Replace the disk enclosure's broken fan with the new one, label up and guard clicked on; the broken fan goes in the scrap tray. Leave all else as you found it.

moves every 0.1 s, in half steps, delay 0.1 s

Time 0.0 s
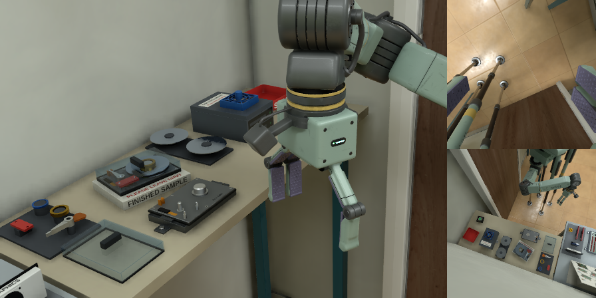C525 R519594396497600501456498590120e554564473

hold
B502502501
B507508504
B513516508
B520524512
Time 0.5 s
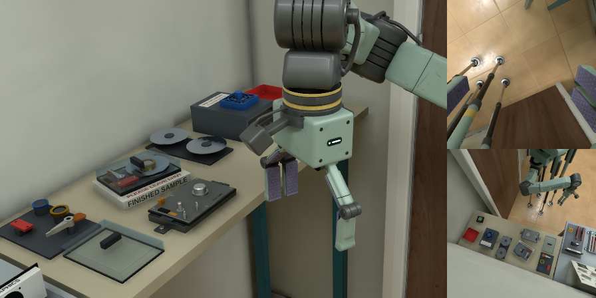C525 R515593395497600501455498589120e549564473

B526530515
B530535517
B532538519
B534540520
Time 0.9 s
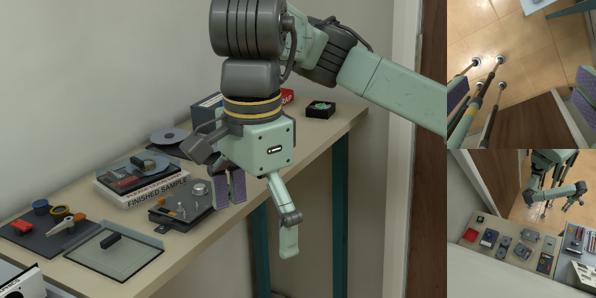C525 R495593393497600501451498587120e526564472

B534540520
B532538519
B528535518
B525530515
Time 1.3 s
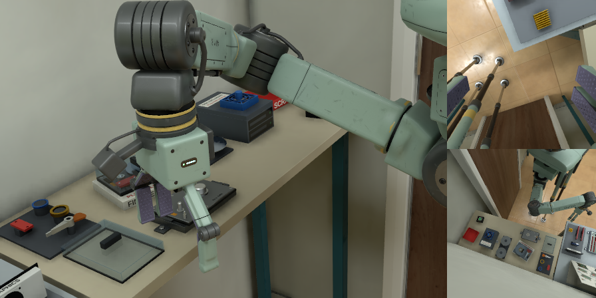C525 R474594389497600500446498584120e500564470

B520524512
B514516508
B507508504
hold
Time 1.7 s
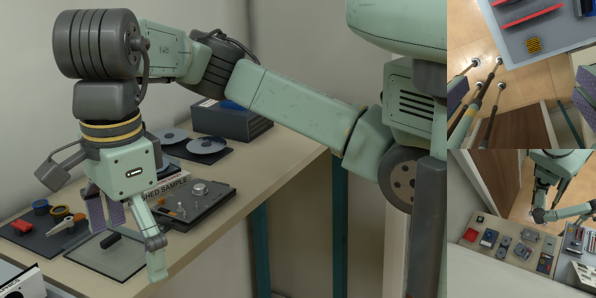C525 R463594387498600500444498583120e487564468

hold
hold
hold
R499500504500500500465
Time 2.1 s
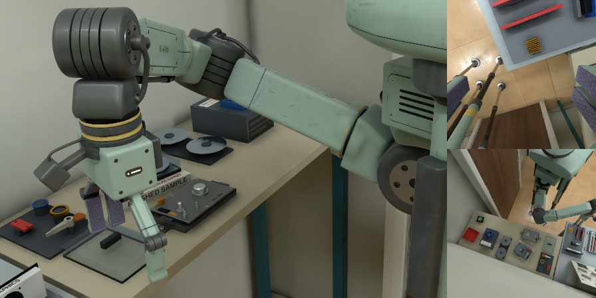C525 R464594387497600500444498583120e488564468

R504500522503504503500e521480521
R510500543504508507500e541466540
R517498572507514510500e555470561
R521498594508518512500
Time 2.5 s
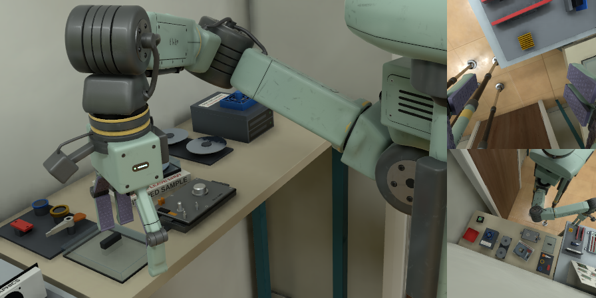C525 R466593395493600504449493586096e495559476

R522498606508520512500
R523498608508518514500
R523498608508518514500
R523498608506520515500e591500572
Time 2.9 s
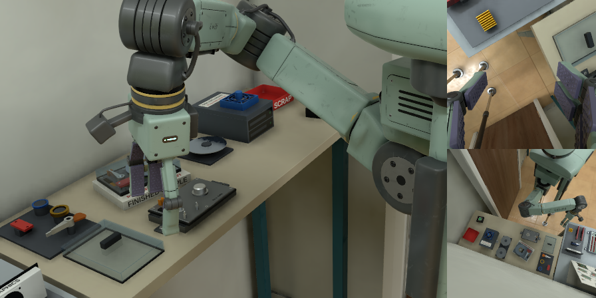C525 R471593418483598511463484591085e511559493

R522498606506520513500e604492566
R522498606506520513500e603504560
R523500608504520513500e613506553
R523500608504520513500e623504546
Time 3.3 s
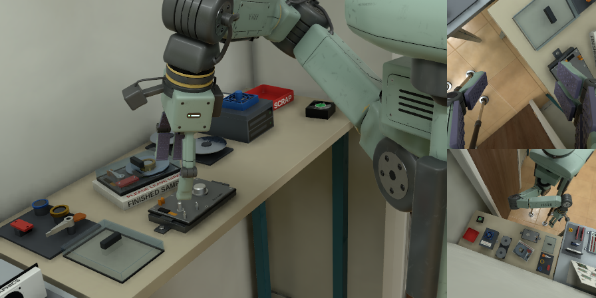C525 R475593441475595516478478595085e533560506

R523498610504518513500e615518540
R523498608503518512500e617520531
R522500606501518512500e620516518
R522500606501520512500e614522513
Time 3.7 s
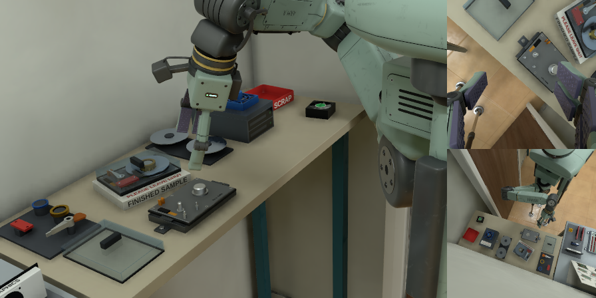C525 R480593464468592522494475597085e559563513

R522500606499520513500e615518502
R523502608499518513500e607524496
R523500608499518513500
R521500608499518513500
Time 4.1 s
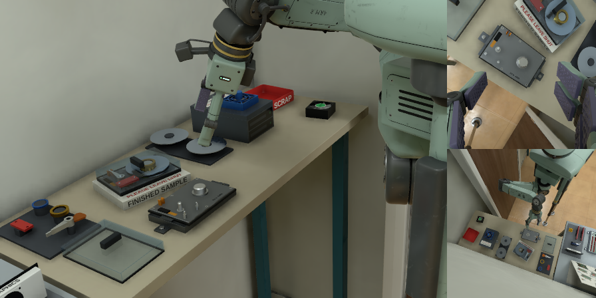C525 R485593487463589525509476597085e581570513

R520502607499518513500
R521502608499518511500
R523502608497518511500
R521504608497520511500
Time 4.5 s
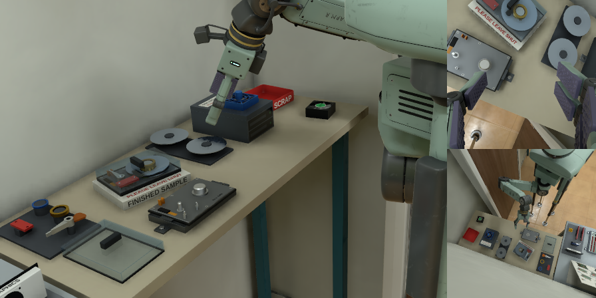C525 R490593509459587529523480595085e593580512

R521504608497520511500
R521504608496518509500
R521504608495518510500
R518506605495516510500
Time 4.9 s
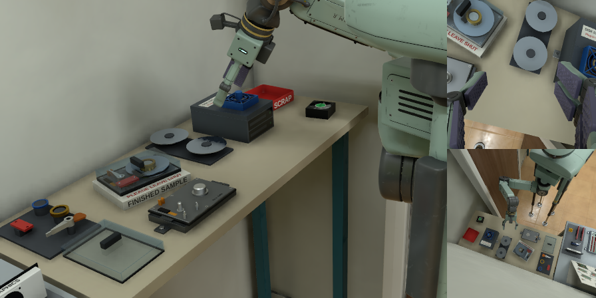C525 R494594532457585531537485592085e599586510

R516508608495518510500
R517508610495518510500e497522503
R516510606494518508500e490520507
R513514604494516508500
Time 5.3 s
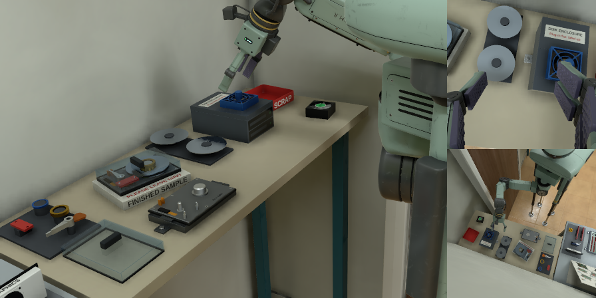C525 R498596553455583532548492588085e600590510

R509518604494516508500
R506522592495516506500
R499524569497514505500
R493522540499508502500
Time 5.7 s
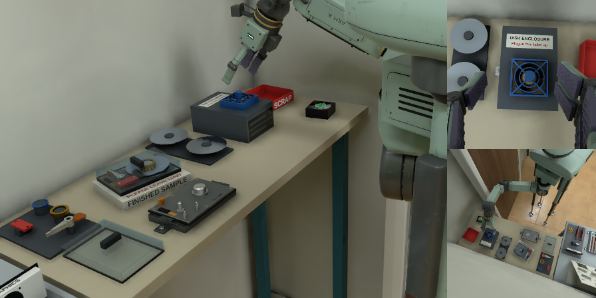C525 R500601575455583533558499581085e595593513

R492512517499504502500
R495504504
hold
hold
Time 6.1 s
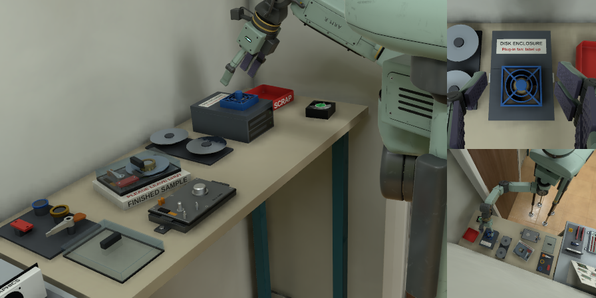C525 R499602577455583533560500580085e594594513

R500516500
R502534499
R501548498
R499550498500498500500
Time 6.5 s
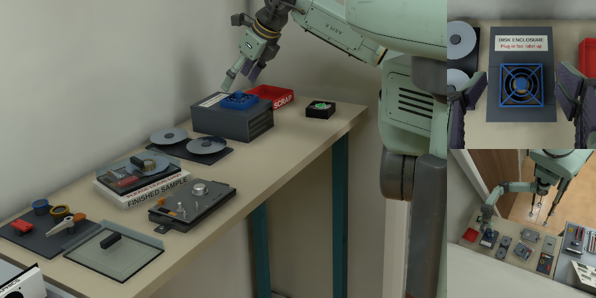C525 R499608577455583534560500580085e595598512

R498542501
R500528500
R502514499
hold
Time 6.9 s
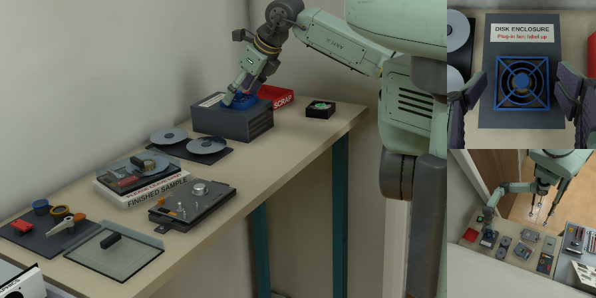C525 R499615577455583533559500581085e596601512

R500500500
hold
R500500500500500500470
R500500500
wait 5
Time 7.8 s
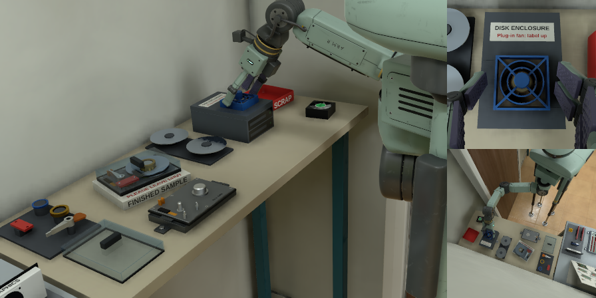C525 R499615577455583533559500581082e596601512

hold
hold
hold
hold
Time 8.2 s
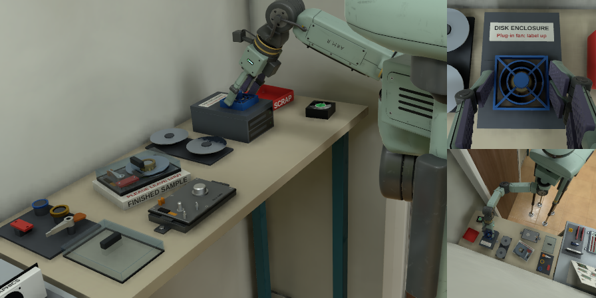C525 R499615577455583533559500581067e597601512

hold
R500498500
R500484500
R499468498
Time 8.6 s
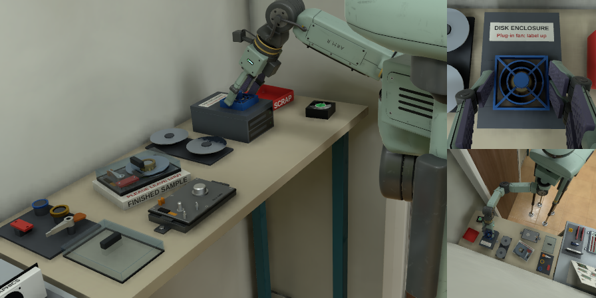C525 R499615577455583533559500581067e596601512

R501448498
R508450491
R528454475
R547464455
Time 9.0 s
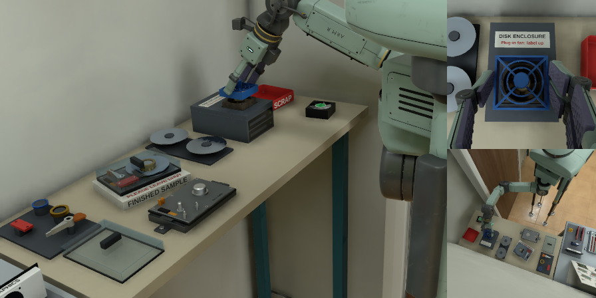C525 R500606575455583533559500581067e598596512

R566488439e562516470
R569524434e570538461
R566558439e568560455
R553580452
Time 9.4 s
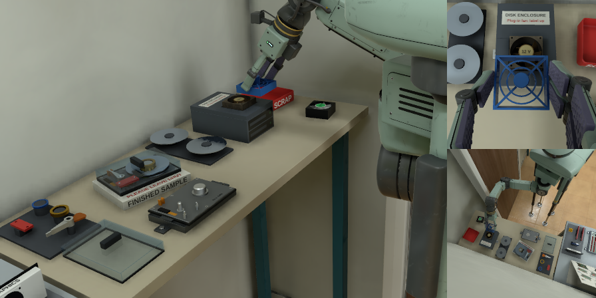C525 R514606563454582534559499580067e612603504

R536596465
R524602476
R513584488
R505562494
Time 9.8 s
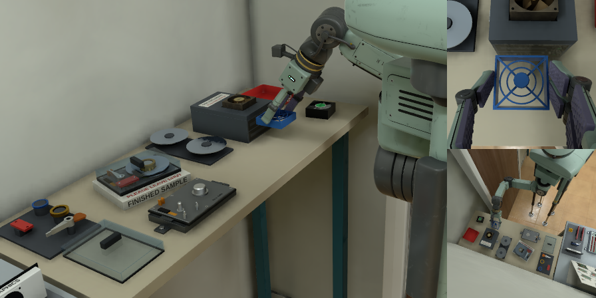C525 R520623556454582534559500581067e618614497

R502538499
R500522500
hold
hold
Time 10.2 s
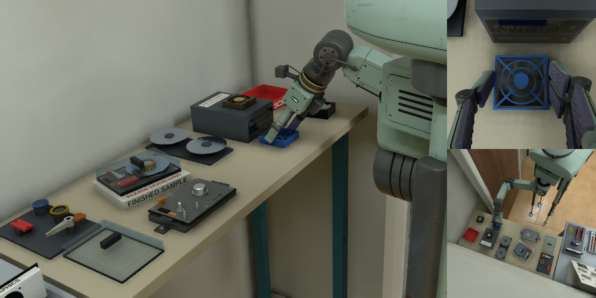C525 R521632556454583533559500581067e620620494

hold
R500502500500500500512
hold
R500500500
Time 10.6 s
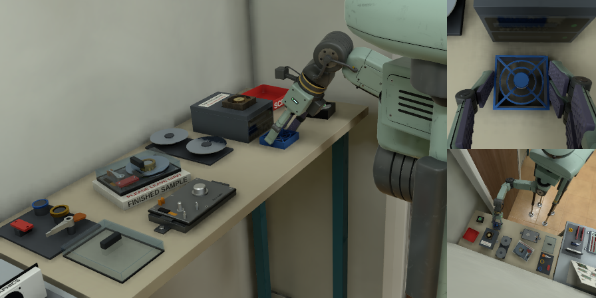C525 R521633556455583533559500581070e620620494

hold
hold
hold
R500488500
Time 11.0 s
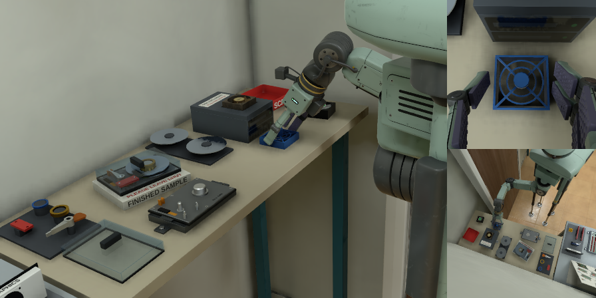C525 R521633556455583533559500581079e620620494

R498468501
R488442510
R472424527
R454418544
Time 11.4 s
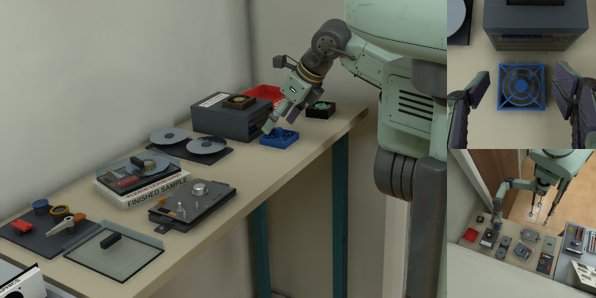C525 R519622558455583533559500581079e617612499

R441426555
R434442561
R430458566
R441486556502502499500
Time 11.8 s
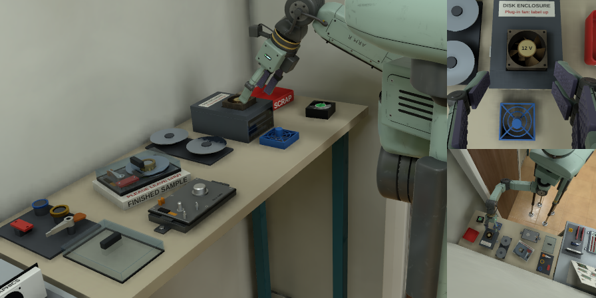C525 R507610569455583532559501581079e606602507

R458516541
R479534523
R493536510
R499524504
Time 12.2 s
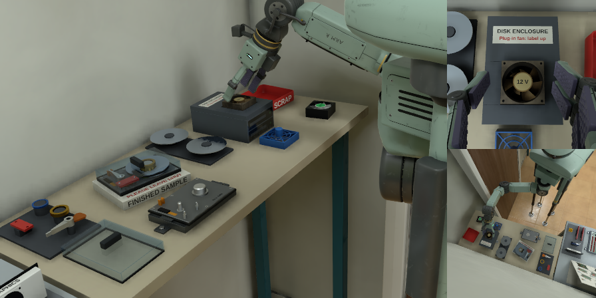C525 R499613576455583533559500580079e596599512

hold
hold
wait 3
R502502499
hold
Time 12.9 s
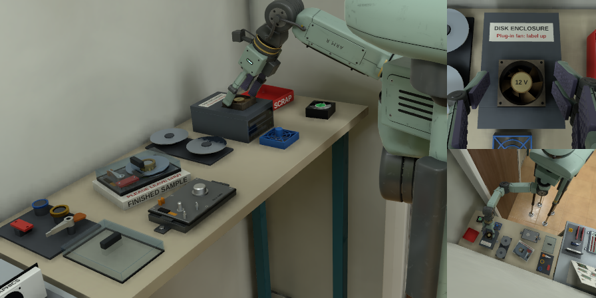C525 R499615577455583534560500580079e596601512

hold
hold
R500500500500500500471
hold
hold
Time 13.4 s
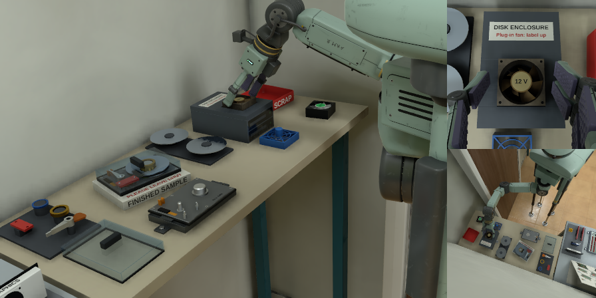C525 R499615577455583534560500580075e597601512

hold
hold
hold
hold
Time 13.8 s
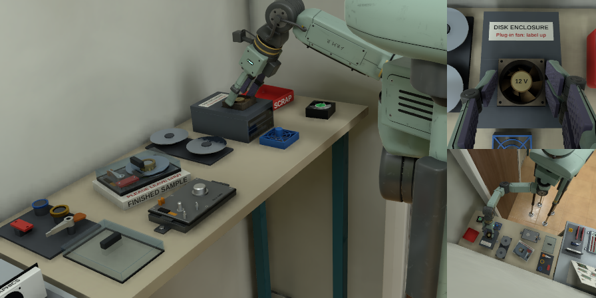C525 R499615577455583534560500580059e597601512

hold
R500488500
R501468502e491486505
R507454517500506500500
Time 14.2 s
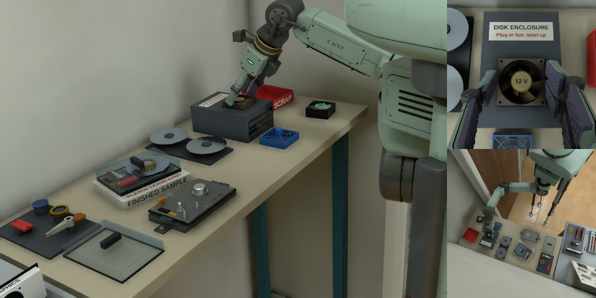C525 R499614577455583534560500580059e596600512

R519452544500516500500
R528464569500526500500
R535484584500534500500
R536502589502540499500
